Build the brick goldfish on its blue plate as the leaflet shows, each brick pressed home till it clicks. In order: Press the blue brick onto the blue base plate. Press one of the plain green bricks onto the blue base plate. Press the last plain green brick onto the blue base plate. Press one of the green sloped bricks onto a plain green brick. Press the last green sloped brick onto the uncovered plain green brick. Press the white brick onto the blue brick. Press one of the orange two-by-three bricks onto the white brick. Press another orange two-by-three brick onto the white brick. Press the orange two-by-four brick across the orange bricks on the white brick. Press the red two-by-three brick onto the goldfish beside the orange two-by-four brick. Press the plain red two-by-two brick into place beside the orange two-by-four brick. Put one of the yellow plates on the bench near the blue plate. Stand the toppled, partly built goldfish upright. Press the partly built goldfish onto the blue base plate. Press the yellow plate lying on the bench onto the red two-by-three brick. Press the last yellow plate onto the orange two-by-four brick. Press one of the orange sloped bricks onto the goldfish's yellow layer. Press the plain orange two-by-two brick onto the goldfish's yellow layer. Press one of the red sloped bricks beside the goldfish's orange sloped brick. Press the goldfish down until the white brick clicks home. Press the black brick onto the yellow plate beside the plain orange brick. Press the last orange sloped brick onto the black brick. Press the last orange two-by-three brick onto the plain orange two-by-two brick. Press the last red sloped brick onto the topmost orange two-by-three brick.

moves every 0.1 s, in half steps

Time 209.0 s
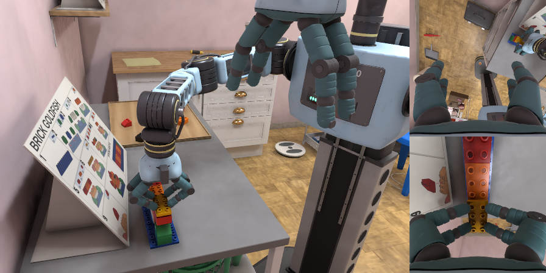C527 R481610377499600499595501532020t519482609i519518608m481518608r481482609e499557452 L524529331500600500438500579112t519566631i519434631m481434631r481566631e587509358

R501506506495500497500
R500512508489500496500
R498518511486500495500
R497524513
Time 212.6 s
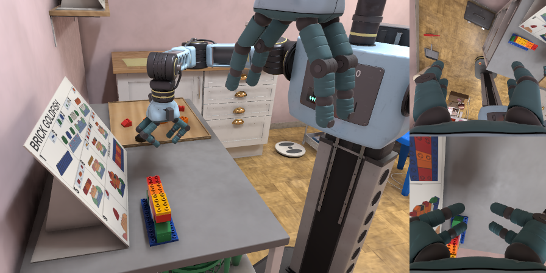C527 R474604439498600499585502553036t519474610i519526610m481526610r481474611e494555510 L524529332501600500438500579112t519566631i519434631m481434631r481566631e587510358

R485508699501478498500
R485508699502476500500
R485508699504476499500
R485508699502478500500
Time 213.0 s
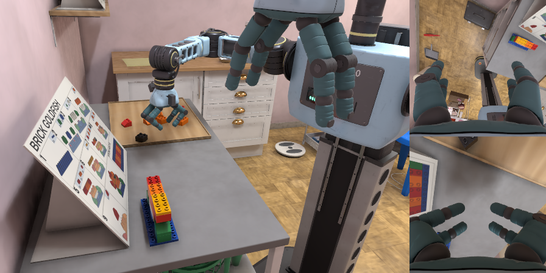C527 R471605469499600499578502563036t519474610i519526610m481526610r481474611e508549533 L524529332501600500438500579112t519566631i519434631m481434631r481566631e586510358

R485508699502478500500e614456590
R485510699502478500500
R485510697502478500500
R485512697502478500500
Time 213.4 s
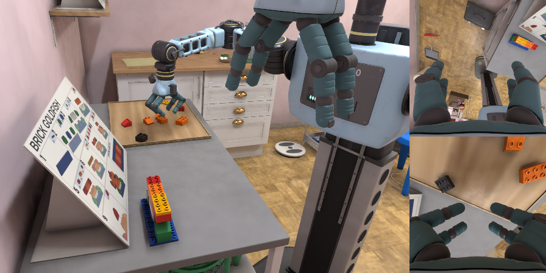C527 R468607499500600499570501571036t519474610i519526610m481526610r481474611e526543546 L524529332501600500438500579112t519566631i519434631m481434631r481566631e587509358

R483514699502478500500
R483514697502478500500e558488521
R483514699502478501500e542498515
R485516697502478501500
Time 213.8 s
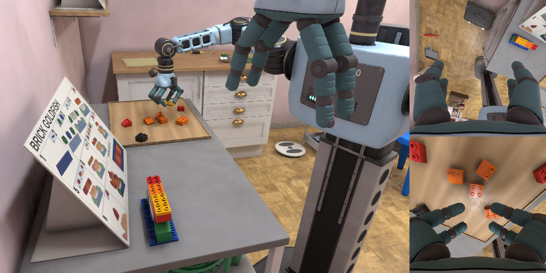C527 R465609530500600499561501579036t519474610i519526610m481526610r481474611e537540551 L524529332500600500438500579112t519566631i519434631m481434631r481566631e587509358

R485516697502478501500
R485518697502478501500
R484520695502478501500
R483524683502480501500
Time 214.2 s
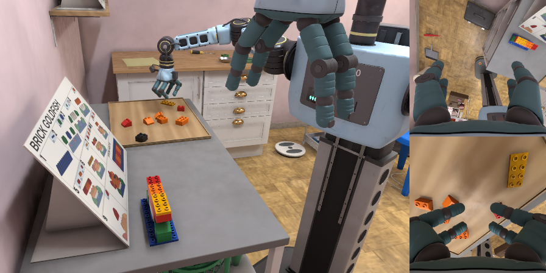C527 R462613560500600498551501586036t519474610i519526610m481526610r481474611e537541551 L524529332500600500438500579112t519566631i519434631m481434631r481566631e587510358

R485524664502482501500
R489524628504486501500
R492522590504490501500
R496516552
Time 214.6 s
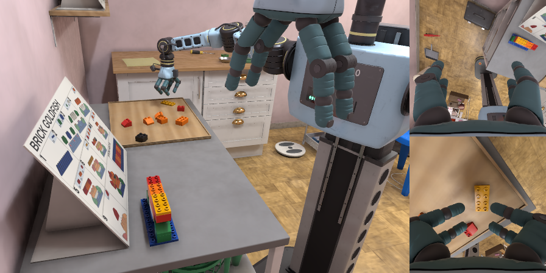C527 R460617580501600498545501589036t519474610i519526610m481526610r481474611e528545548 L524529332501600500438500579112t519566631i519434631m481434631r481566631e587510358

hold
R500502508502498501500
hold
hold
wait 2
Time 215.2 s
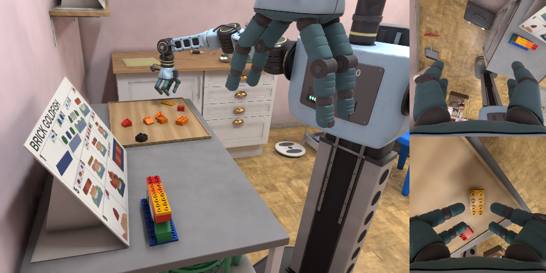C527 R460618582500600499544500590036t519474610i519526610m481526610r481474611e526546547 L524529332501600500438500579112t519566631i519434631m481434631r481566631e587510358

hold
R501498498
R503496497
hold
R503496497
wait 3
